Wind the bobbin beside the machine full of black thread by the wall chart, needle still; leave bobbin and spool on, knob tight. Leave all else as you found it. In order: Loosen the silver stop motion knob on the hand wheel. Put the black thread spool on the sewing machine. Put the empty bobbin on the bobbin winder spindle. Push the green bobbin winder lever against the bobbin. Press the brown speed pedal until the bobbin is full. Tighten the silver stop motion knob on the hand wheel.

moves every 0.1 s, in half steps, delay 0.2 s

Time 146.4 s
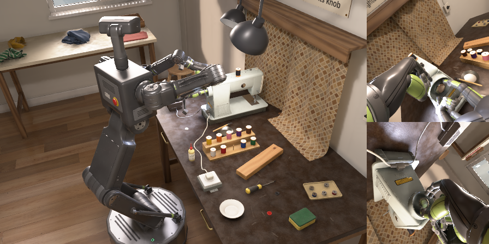C535 R514746683592504538465549580041t515519624i524575625m506574625r490540566l479539559e524683611 L518732686532595495406532510000t521456581i518453624m506457574r490460566l478462560e419730718

R507500502e505506491 L498518501
Re500502500
Li499498501
hold
Li500499500
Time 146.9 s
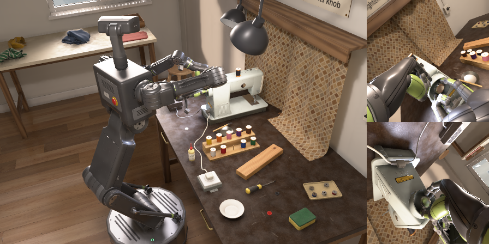C535 R516746683592504538465549579040t515519624i524575625m506574625r490540566l479539559e525685608 L518732685533594495406534510000t521456581i517452624m506457574r490460566l478462560e418731718

Li500501500
Rt500505500i500496500m500495500 Li500502499
R506498501e504504492 L500520503i500499500
R508498501t500505500i500496500m500495500e507512484 L498524504i500500499
R506498501t500504500i500496500m500498500 L497528503i500498501
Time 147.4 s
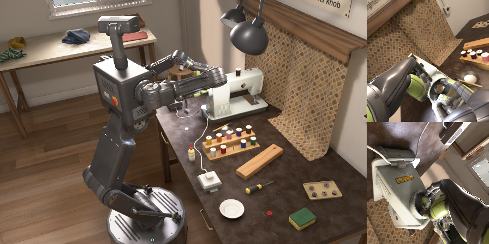C535 R516746683592504538465549579036t515521624i524572625m506572625r490540566l479539559e525685608 L518732685533594495406534510000t521456581i517453624m506457574r490460566l478462560e418731718

Ri500501500m500500499 L498532504i500501500
Rt501505499i499498500m500496499 L501534504
Rt501520494i498490498m499488496r500500498l500500498 L501538504
Rt503534487i498482495m499481493r500500497l501500497 L499538506
Rt504538483i498479493m499479491r500500497
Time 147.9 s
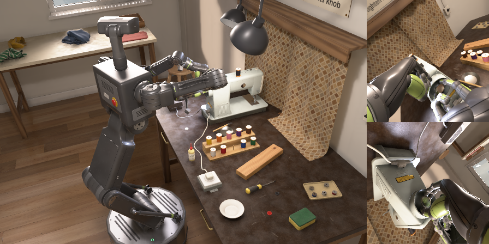C535 R516746683592504538465549580031t515525624i524571625m506570625r490540566l479539559e526687606 L518732685535594495407535511000t521456581i517452624m506457574r490460566l478462560e418732718

Rt504538483i498479493m500479491r500500497l501501497
R504500502r500500497 Li500502499
Rm500478491r500500497l500500498
Rr500500497l500500498 Li500503499
Li500503499
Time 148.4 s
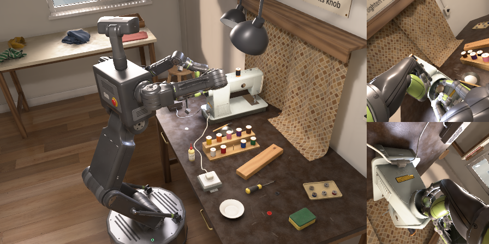C535 R517746683592504538465549579028t516527624i525569625m507569625r490540561l479540555e526687606 L518732685535593495407536511000t521456581i517451624m506457574r490460566l478462560e418732718

Rt503538483r500501497l500501498 Li501504498
Li501506497
R506502501508500504500 Li501505498
R506500501521500506500r499501499l500501499 Li502510496
R506500501529500510500 Li501506498
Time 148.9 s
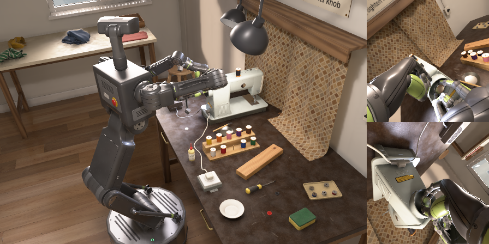C535 R517746683592504539464548580028t515527624i525569625m507569625r490541557l479541552e526687606 L518732685535593495407536511000t521456581i517452624m506457574r490460566l478462560e418732718

R504500502533502512500 Li501508497
R504498502534502511500t508537483r500502499 Li501509496
R504498502534500511500e502534483 Li502510495
R506498501536500512500 Li502511495
R504498499537500511500 Li502510496
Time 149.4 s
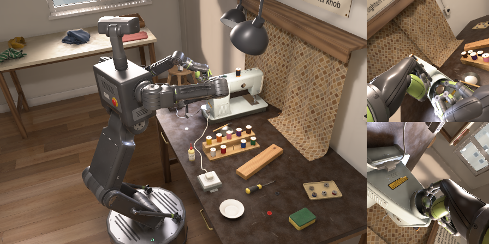C535 R517746683592502539461521590028t512527624i525569625m508570625r490543556l478542551e528696601 L518732685535593495407536511000t521456581i517453624m506457574r490460566l478462560e418732718

R504498499536502509500
R506498501534502511500e495534494 Li502511495
R504498499536500512500t508538483 Li501513494
R504498499536500512500
R504498499536502512500 Li502511495
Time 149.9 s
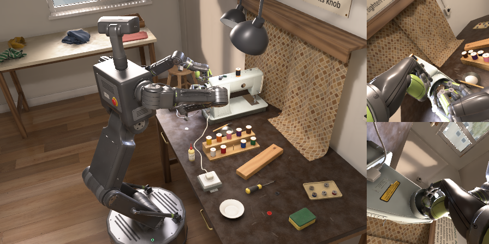C535 R517747683592499540461488591028t513527624i525569625m508570625r490543556l478542551e527706597 L518732685535593495407536510000t521456581i517454624m506457574r490460566l478462560e418732718

R504498499537502511500e487534503
R504498499537502511500 Li502510495
R504498499536502512500t509538483m497477490 Li501510495
R504498499536500512500
R504498499537500511500e481548492
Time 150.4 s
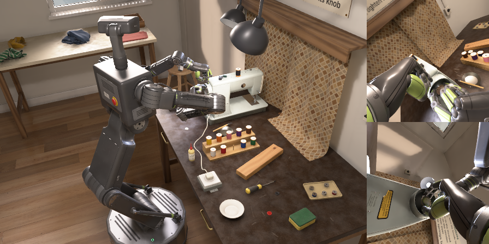C535 R517747683592496538464455582027t513527624i526569625m508570625r490543556l478542551e524716597 L519732685535593495407536511000t521456581i518455624m506457574r490460566l478462560e418731717

R504498499534502511500
R504500499529502510500t510538483i495479493m500480491
R504500499526502510500 Li502511495
R504500499526500510500e483528501
R504500499523500509500e483530495
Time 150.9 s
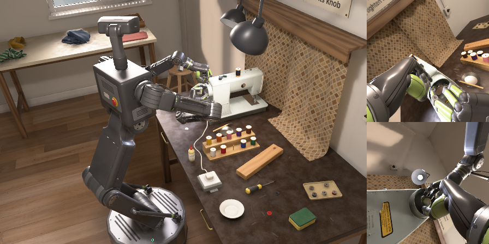C535 R517747683593493537469431565027t513527624i526569625m505568625r490543556l478542551e519726597 L519732685535593495407536511000t521456581i518454624m506457574r490460566l478462560e418732717

R504500499519502508500 Li501512494
R504500499514502504500 Li501513494
Rt512537483i495477492
hold
Li502511494
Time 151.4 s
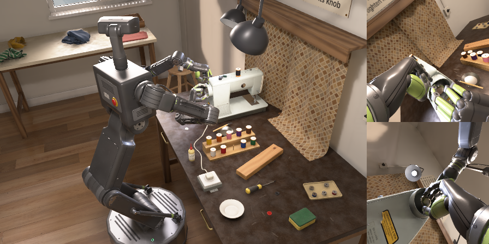C535 R517747683593492536473420553026t512528623i525570625m504568625r490543556l478542551e516732597 L519732684535593495407536511000t521456581i518454624m506457574r490460566l478462560e418732717

Rm501483493 Li502511495
R504502502505500503500 Li502512494
R503504503509500505500 Li501512494
R503504503512500506500e486520499 Li502513494
R504504505513500507500 Li503514494
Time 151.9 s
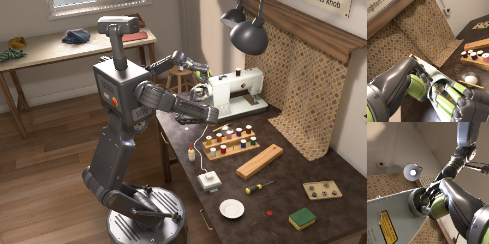C535 R517746682593492535474418551026t514527624i524570625m505566624r490543556l478542551e515732597 L518732685535593495407536511000t521456581i518454624m506457574r490460566l478462560e418732717

R504504505512500506500e485520497
R501506507509500505500i498475491m500486494 Li502511495
Li502511495
Li503512494
hold
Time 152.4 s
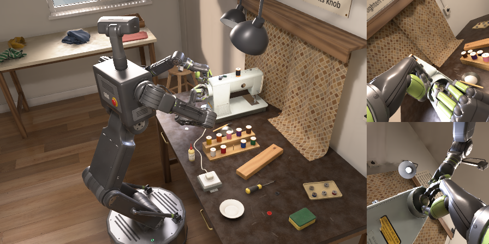C535 R517746682594491534477412542024t515528623i524571625m505563624r490543556l478542551e512736597 L519733685535594495407535511000t521457580i518455623m506457574r490460566l478462560e418732717

R502506509500498503500 Li502510495
Li502509496
Rt509536484i496474491m501488495 Li502511495
R501500504500500500500 Li502511495
Li500508496
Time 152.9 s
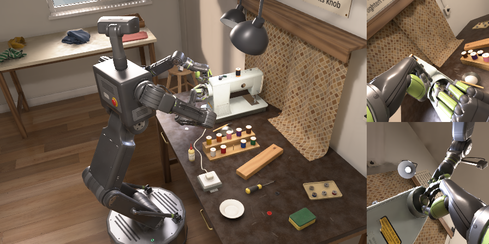C535 R517746682594492534477412541023t515528623i525570625m505563623r490543556l478542551e512737597 L518732685535593496407535511000t521456581i519455624m506457574r490460566l478462560e418732717

R501502507
Rm500492496 Li500506497
Rt507533486i496476492m500493497 Li500506497
R500504510498498501500t503516495i498489497m500497499
R499506511t500499500i500501500m500501500e495508497
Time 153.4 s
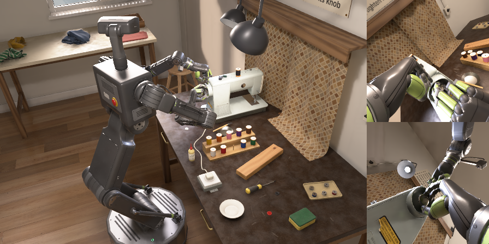C535 R517746681594491533477412541022t516528623i525570625m506561623r490543556l478542551e512737597 L518732685535594495407535511000t521456581i518456623m506457574r490460566l478462560e418732717

Rt500497500i500502500m500503500e493510495
R500506510t501496500i500504500m500504500
Rt501490500i500508500m501511501r500499502l500499501
Rt502489501i499507500m501512502r500498506l501498505
Rt501489501i499501500m501511501r500499504l500499504
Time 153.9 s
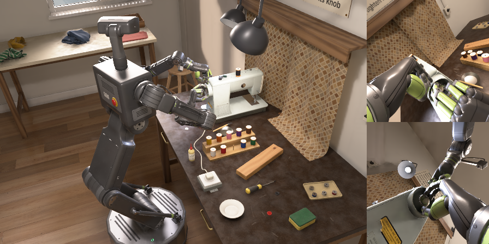C535 R517746682594491534477412541030t514525623i525575625m505566623r490543556l478542551e511738596 L518732685535594495407535511000t521456581i518456623m506457574r490460566l478462560e418732718

Ri499496500m500504501r500497504l500499503
Rt501491501m500504501r500498504l500500502 L498532507
Ri500498500 L501526507
R497502500t501491502m500505502l501500502 L502510506i501507496
R486502496498500501500t502490501r500500502e494510492 L502492506i501507497
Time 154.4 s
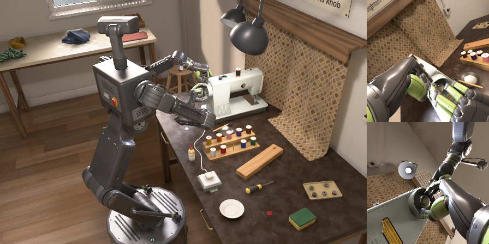C535 R517746683594491534477412541040t515520624i524576626m506574624r490539563l478540556e511738597 L518732685535594495407535510000t521456581i518456623m506457574r490460566l478462560e418732718

R474500490494500499500t501491501r500501502l500500502 L496466508
R462494485489500496500m501500500l500500502 L488438507i499497502
R447486479482498494500m500498499 L472428513i499494503
R437482477477498493500t499503500 L461428522i499495502
R447484479478500495500t499506500 L465444523i499497501
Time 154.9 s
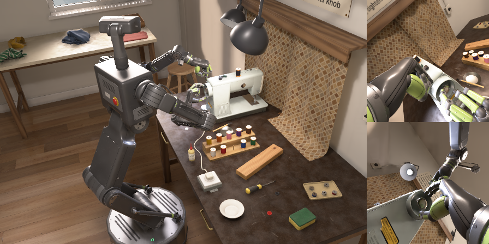C535 R511746681593492535475415547051t516511625i524576626m507578626r490540566l478540559e511739595 L517724687532595495406532510000t521456581i518458622m506457574r490460566l478462560e420727719

R463488486483500495500t499506499m500499500 L475462517
R482494494t500504499 L489482509
L497494503i500498501
R499498498 L499498498
Li500498501
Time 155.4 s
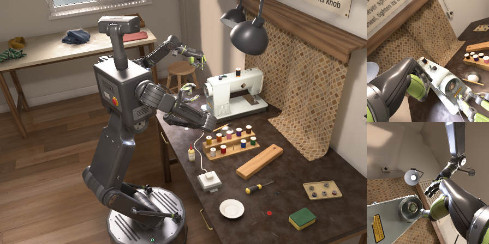C535 R501743677593494536472424559043t515518624i524576626m506576625r490540566l478540559e511740592 L511714692532595495406532510000t521456581i518455624m506457574r490460566l478462560e418721724

hold
hold
hold
hold
hold
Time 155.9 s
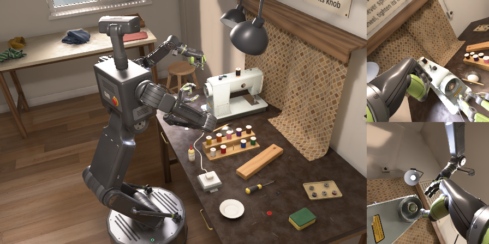C535 R500743677593494536472424558043t515518624i524576626m506576625r490540566l478540559e511740592 L511713692532595495406532510000t521456581i518453624m506457574r490460566l478462560e418721724

hold
hold
hold
hold
hold
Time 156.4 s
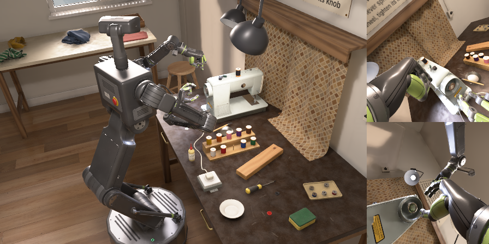C535 R501743677593494536472424558043t515518624i524576626m506576625r490540566l478540559e511740592 L511714692532595495406532510000t521456581i518453624m506457574r490460566l478462560e418721724

done
